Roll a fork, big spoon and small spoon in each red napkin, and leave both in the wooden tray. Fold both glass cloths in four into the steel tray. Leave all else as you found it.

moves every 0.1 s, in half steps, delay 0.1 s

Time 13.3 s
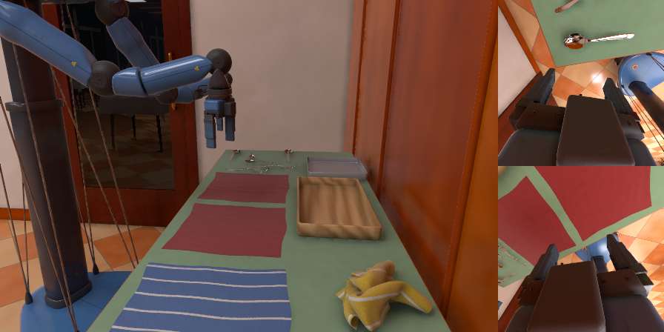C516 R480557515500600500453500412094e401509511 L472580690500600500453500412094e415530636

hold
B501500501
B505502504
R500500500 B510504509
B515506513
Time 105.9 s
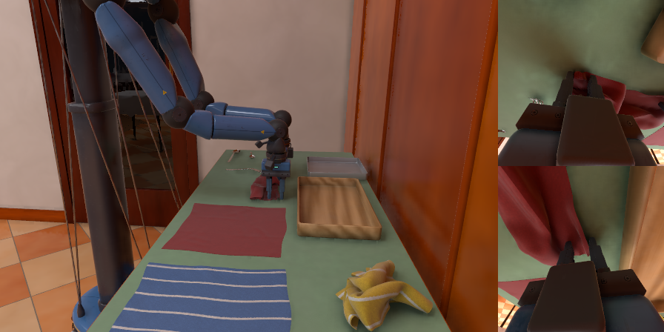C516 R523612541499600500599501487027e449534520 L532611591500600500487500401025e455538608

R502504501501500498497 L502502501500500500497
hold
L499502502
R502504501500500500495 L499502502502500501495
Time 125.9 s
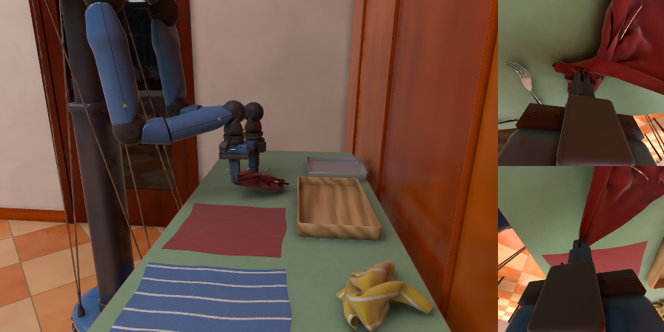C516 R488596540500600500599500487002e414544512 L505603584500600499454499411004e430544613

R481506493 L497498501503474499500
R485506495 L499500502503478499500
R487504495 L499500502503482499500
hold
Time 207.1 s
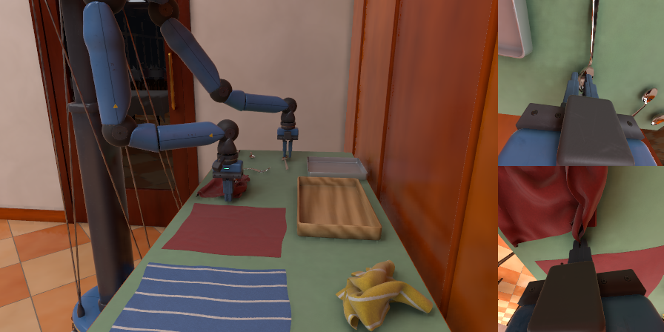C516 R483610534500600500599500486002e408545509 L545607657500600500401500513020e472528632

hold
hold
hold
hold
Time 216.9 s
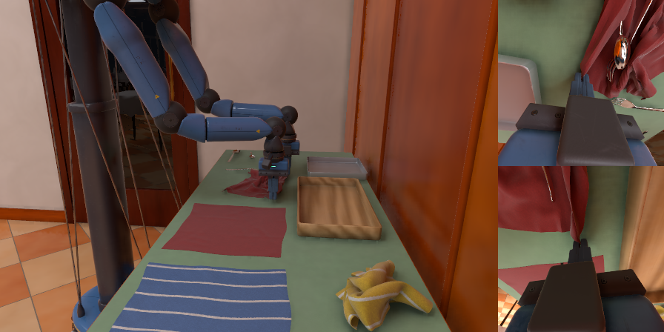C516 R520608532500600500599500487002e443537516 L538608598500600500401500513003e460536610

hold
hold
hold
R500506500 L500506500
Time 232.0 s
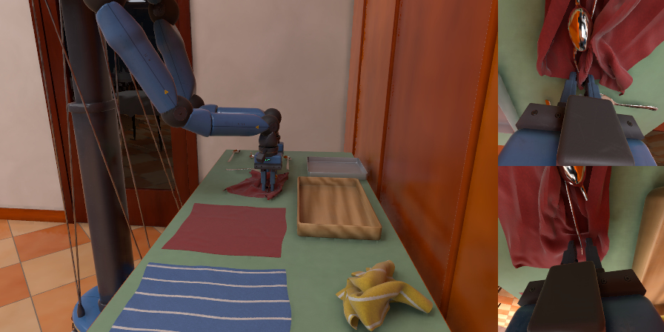C516 R518610557500600500599500484020e446534526 L523611604500600500401500513020e445542613

hold
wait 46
R500500500500500500495 L500500500500500500495
R500500500500500500495 L500500500500500500495
R500498500500500500495 L500500500500500500495
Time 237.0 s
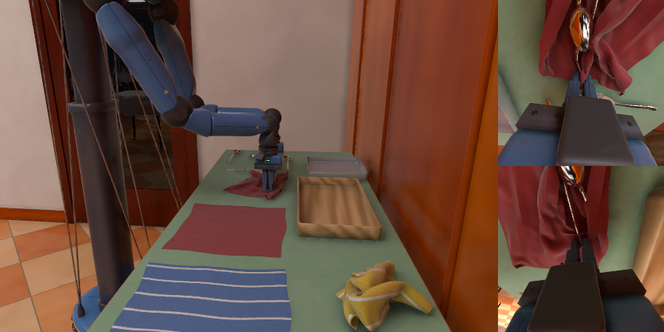C516 R518611557500600500599500484010e446534526 L523611604500600500401500513010e445542613

hold
hold
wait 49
R499496497
R498492493
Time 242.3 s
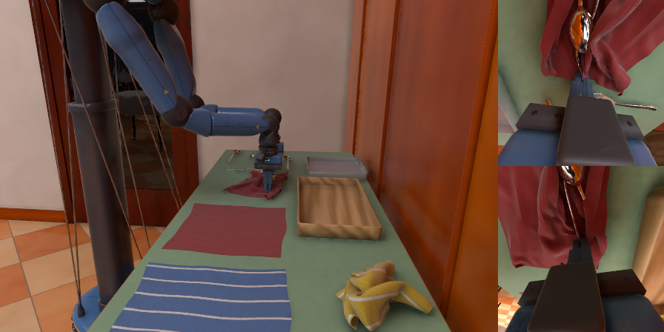C516 R518610557500600500599500484003e446534526 L523611604500600500401500513002e445542613

R499490491
R500490489
R498490487
R498490482
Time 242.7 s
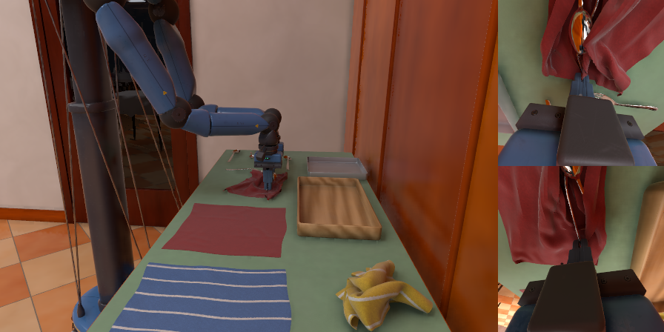C516 R517608555500600500599500484003e445535525 L523611604500600499401500513002e445542613

R497494478
R495494477
R493494472
R493494470
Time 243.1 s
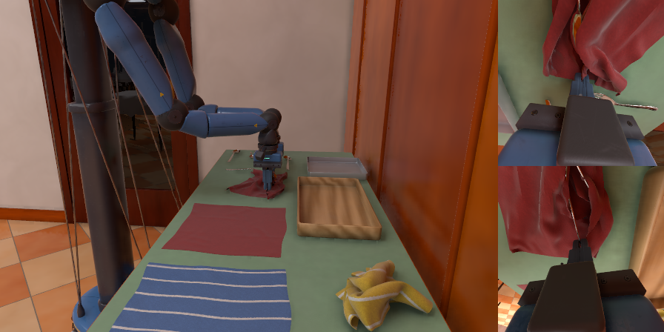C516 R517607551500600500599500484003e443536523 L523611604500600500401500513002e445542613

R493494470
R494494468
R495496471
R495496473
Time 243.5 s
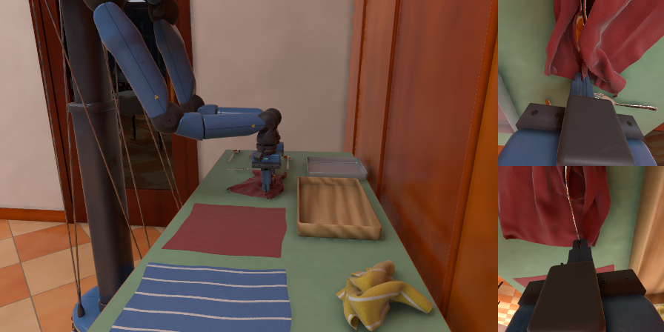C516 R515606544500600500599500484003e440538520 L523611604500600500401500513002e445542613

R495496473
R495496477
R496498482
R496498486
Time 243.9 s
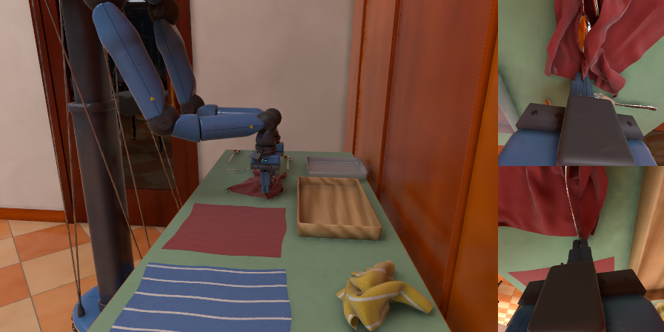C516 R514605538500600500599500484003e437539517 L523611604500600500401500513002e445542613

R498498493
hold
hold
hold
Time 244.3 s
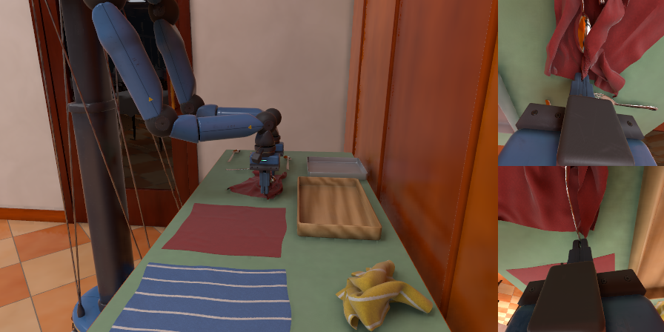C516 R514605536500600500599500484003e437540517 L523611604500600500401500513002e445542613

R498488487 L500500500500500500515
R497480473 L500500500500500500532
R494478462
R492482455
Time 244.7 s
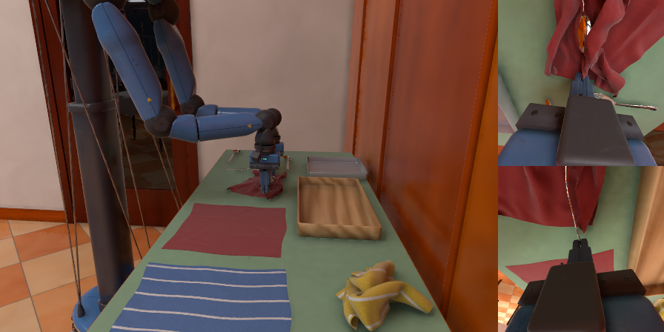C516 R513602533500600500599500484003e435540515 L523611604500600499401500513008e445542613

R490490444501500503500
R487496434502500507500 L500496500
R483500422500500511500 L498476499
R478500412502498513500 L498454499
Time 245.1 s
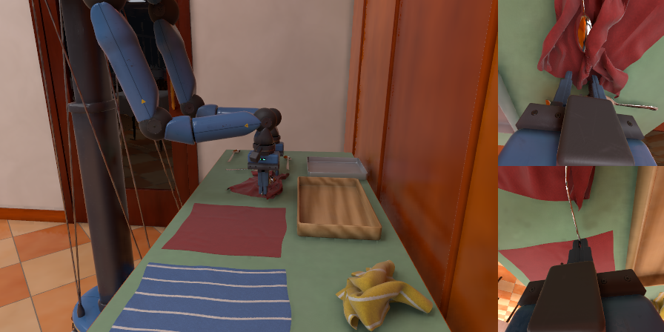C516 R511600519497600501599503484003e433541511 L523610604500600499401500513034e444542613

R472500403502498518500 L500444500
R470500398502498520500 L500446500
R469500400501498522500 L499464496
R469500402503498522500 L502484488
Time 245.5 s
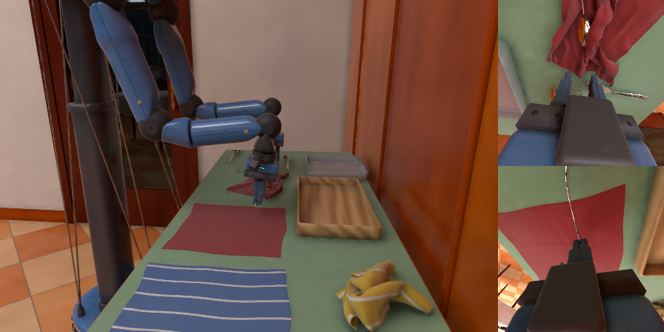C516 R506600500485599503598515485003e435540506 L523600604500600499401500513034e444542613

R470500409503498522500 L503492480
R475500419502498520500 L502494471
R479502433500498517500 L502496465
R482502449501498515500 L503496461
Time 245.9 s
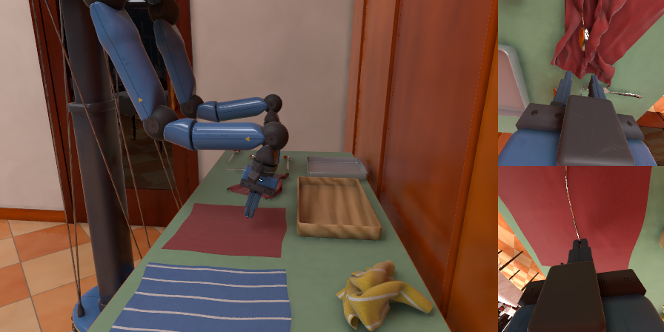C516 R499601478468595505594532487003e442537498 L524597599500600500401500513034e445542612

R487506464502500513500 L502496458
R490514473500500511500 L502496458
R492524480499500508500 L503498461
R495530483500500506500 L502498465500500500506
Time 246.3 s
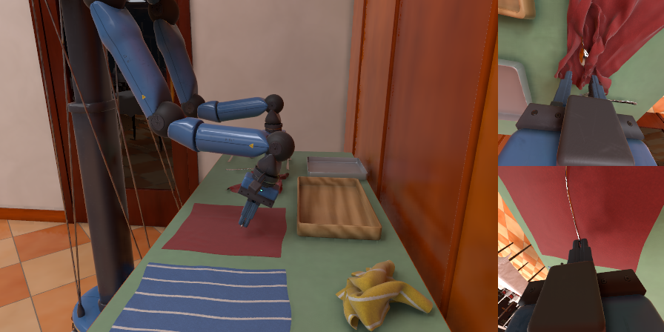C516 R496603470459591506590541488003e447534494 L524597589500600500401500513034e447541609

R494526487502500507500 L501496473
R497520490501500504500 L501498479
R498512495499500502500
hold
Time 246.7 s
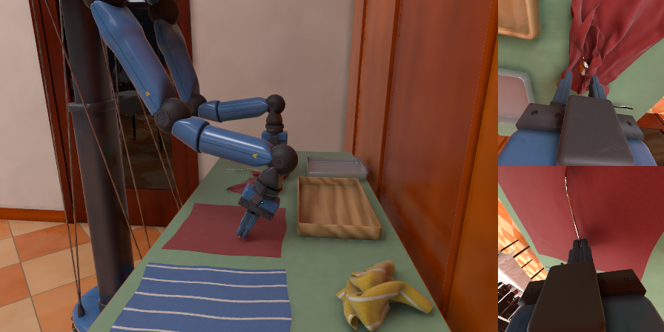C516 R495609468455589507588545488003e451532492 L525596584500600500401500513040e448541608

L500498500
hold
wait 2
R504496499500500500529
R507492498
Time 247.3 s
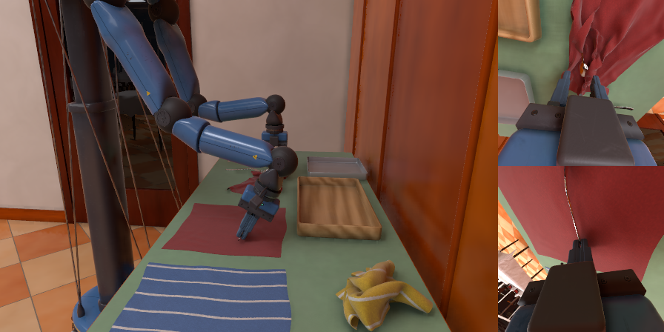C516 R495609468455589506588545488003e451532492 L525596584500600500401500513040e449541608

R504494499
hold
hold
hold
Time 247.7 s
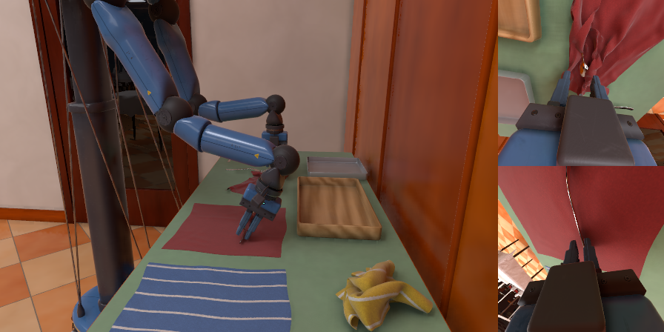C516 R496608468455589506588545488022e451532492 L525596584500600500401500513040e449541608

hold
hold
R508478503499500491500 L493500508
R516456508497500484500 L484502516
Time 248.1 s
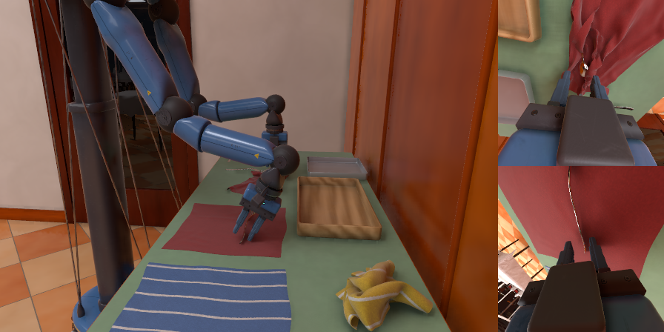C516 R496608468455589506588545488032e451532492 L525596584500600500401500513040e449541608

R519452513497500480500 L478502522
R519458517497500480500 L474502525
R519474526498500482500 L471502528
R522492535499500485500 L469502529
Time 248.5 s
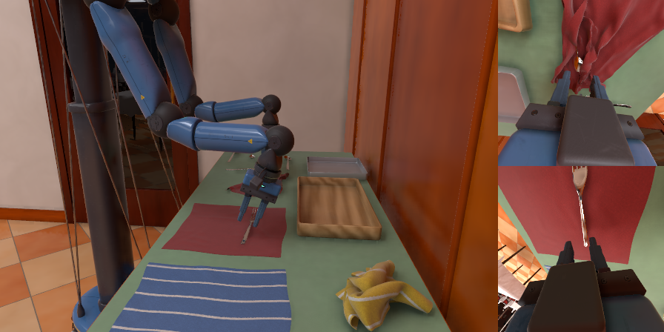C516 R500598470468595504594532487032e444536495 L520597588500600500401500513040e444542610

R523500548498500487500 L468504531
R523502561498500487500 L467504533
R525502572498500487500 L465504534
R525500581500500487500 L465504534
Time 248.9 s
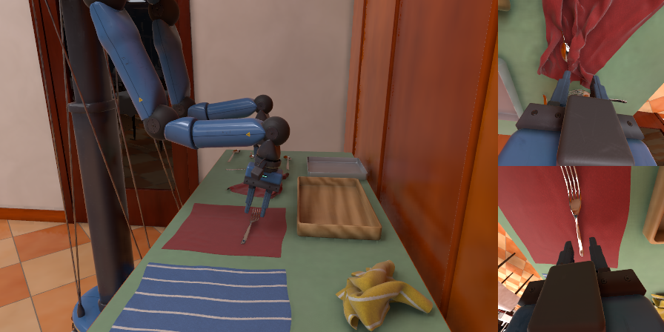C516 R505598482480598502597520487032e439539502 L512597596500600500401500513040e433544614

R527500588500500487500 L467502533
R528502590500500489500 L468502531
R527502592500500489500 L471504528
R525502591500500489500 L477504524
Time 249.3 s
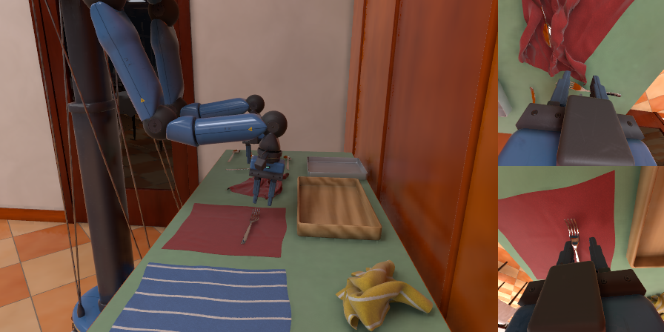C516 R511598500488599501598512487032e438539506 L506598602500600500401500513040e427545615

R524502589500500489500 L481502519
R522502584501500492500 L485500514
R518502576500500494500 L491500507
R517500565500500494500
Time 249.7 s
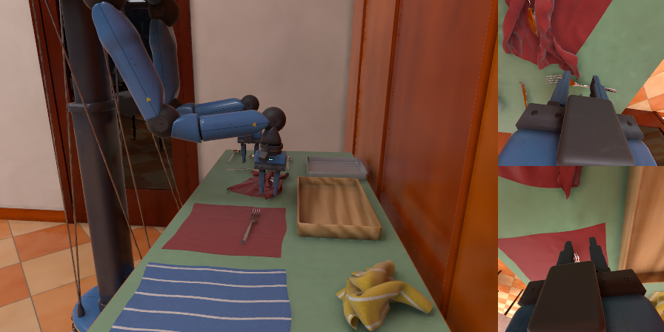C516 R516599519495600501599505487032e439539512 L501599607500600500401500513040e422545616

R516500552500500494500
R511500540500500494500 L500500500
R505500521
hold
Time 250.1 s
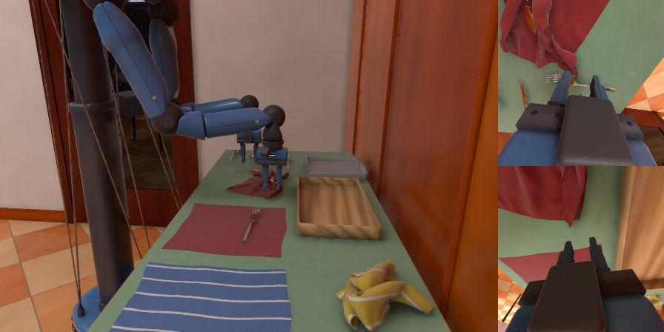C516 R519599532500600500599500487032e441538516 L501599607500600500401500513040e422545616

hold
hold
hold
R497510503 L504510501
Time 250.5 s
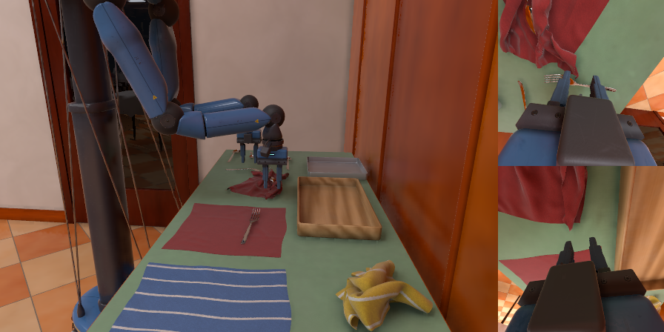C516 R520599532500600500599500487032e441538516 L501599607500600500401500513040e422545616

R492522506 L506522502
R488530509 L507530505
R486534510 L509536505
R487536508 L509536503
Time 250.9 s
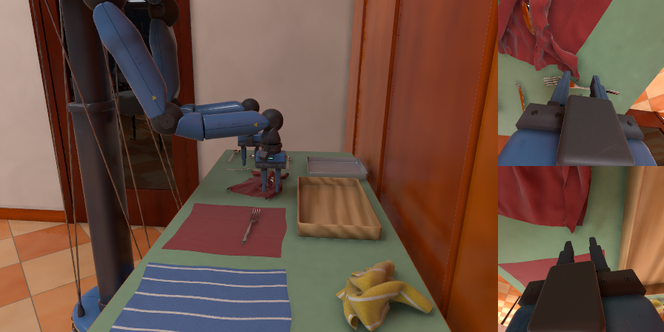C516 R518603534500600500599500487032e440538516 L502603608500600500401500513040e423545616

R487534508500500500503 L509534503
R489526507 L507526505
R494518504 L503516503
R497508503 L502508501
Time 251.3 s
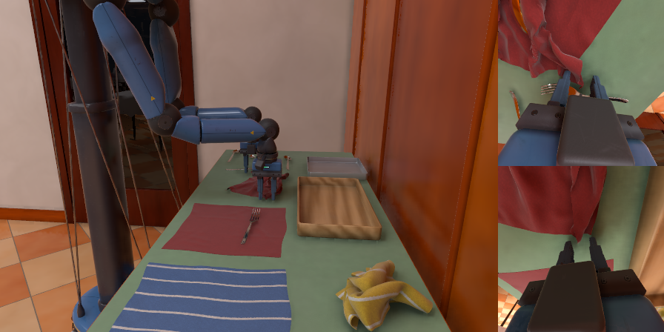C516 R515610535500600500599500487035e439539517 L504611608500600500401500513040e425545616

hold
hold
R501500498500500500490 L500502500500500500490
hold
